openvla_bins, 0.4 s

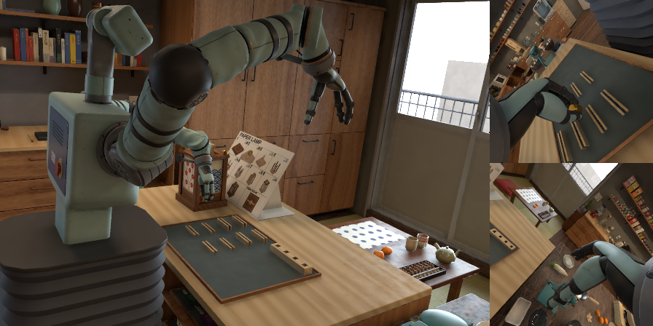R 170 -91 904, -8 96 27, 85 -8 53, 81, tips 13 -10 103, 18 89 104, 3 89 105. L -141 124 1542, -7 96 28, -51 -27 82, 11, tips 12 -28 105, 19 -53 106, 3 -52 105. Base. Camera 664, 8 -96 -27

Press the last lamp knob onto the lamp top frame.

128 128 128 128 128 128 255 128 128 128 128 128 128 128 128 128 127 54 155 136 63 110 0 128 128 128 128 128 128 128 128 128 128 128 128
